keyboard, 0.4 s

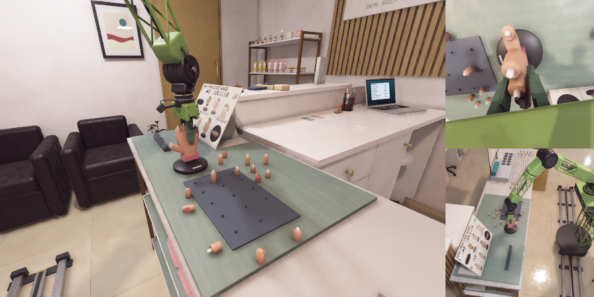R -133 245 691, 0 100 0, -59 0 81, 28. Base. Camera 362, -1 37 93, 100 3 0

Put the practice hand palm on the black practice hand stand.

> d1 f9 s1 x28
